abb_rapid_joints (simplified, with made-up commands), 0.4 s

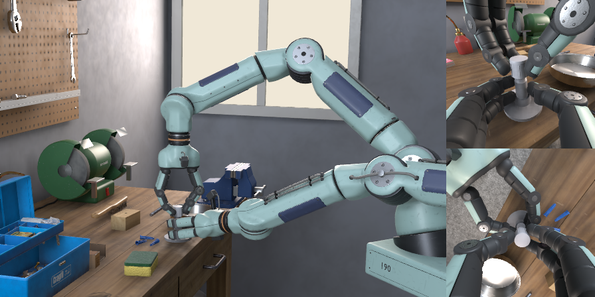R joints 54 29 17 78 -48 75 -32, 484 -681 91, 0 0 -100, 95 -31 0, 17, tips 0 -20 176, 15 19 178, -15 19 178. L joints -69 103 -31 37 -23 -25 147, 484 -675 38, 30 -92 -26, -95 -31 1, 15, tips 0 21 176, 15 -16 178, -15 -19 177. Torso joints 516. Camera 1317 1010 573, -49 -86 -17, -87 50 2
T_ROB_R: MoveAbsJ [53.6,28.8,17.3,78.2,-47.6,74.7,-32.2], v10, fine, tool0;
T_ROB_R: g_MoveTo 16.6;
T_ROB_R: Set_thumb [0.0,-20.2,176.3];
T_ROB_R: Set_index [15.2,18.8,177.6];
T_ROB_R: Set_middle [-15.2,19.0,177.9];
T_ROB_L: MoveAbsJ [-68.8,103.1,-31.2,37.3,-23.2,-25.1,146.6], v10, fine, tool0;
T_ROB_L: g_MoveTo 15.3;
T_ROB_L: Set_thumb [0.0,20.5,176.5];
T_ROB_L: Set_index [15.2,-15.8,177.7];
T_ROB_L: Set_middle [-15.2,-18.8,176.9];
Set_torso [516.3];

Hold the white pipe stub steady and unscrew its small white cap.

T_ROB_R: MoveAbsJ [58.1,30.0,24.7,77.7,-52.7,76.7,-71.6], v80, fine, tool0;
T_ROB_R: g_MoveTo 1.8;
T_ROB_R: Set_thumb [0.0,-11.6,173.2];
T_ROB_R: Set_index [15.2,14.1,176.3];
T_ROB_R: Set_middle [-15.2,13.9,176.4];
T_ROB_L: MoveAbsJ [-68.9,103.1,-31.3,37.5,-22.5,-25.5,146.3], v10, fine, tool0;
T_ROB_L: g_MoveTo 0.5;
T_ROB_L: Set_thumb [0.0,-5.7,164.4];
T_ROB_L: Set_index [15.2,3.7,168.5];
T_ROB_L: Set_middle [-15.2,5.1,166.2];
